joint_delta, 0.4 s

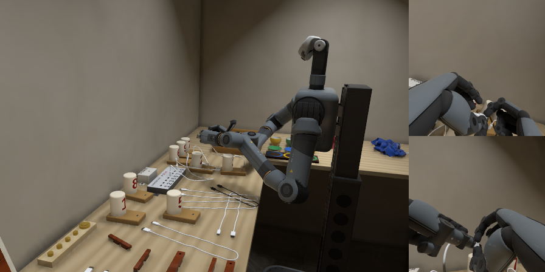R joints 38 44 -78 114 -50 -78 137, 545 -7 181, 80 37 -46, 59 -41 69, 0, tips 17 34 107, 25 56 109, 6 45 64, -14 43 56. L joints -2 23 -30 128 6 -36 83, 534 21 199, 32 -87 -36, -95 -29 -15, 22, tips 17 -29 123, 25 -68 124, 6 -67 124, -13 -40 66. Torso joints 695. Base. Camera 49 1438 607, 32 -91 -26, -94 -34 3

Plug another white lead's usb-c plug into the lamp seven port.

R500500500500500500500501t503508497i499490494m500500500r500500500 L514424499508478349578497t499497501i500504501m500503501r500500501 B500500500
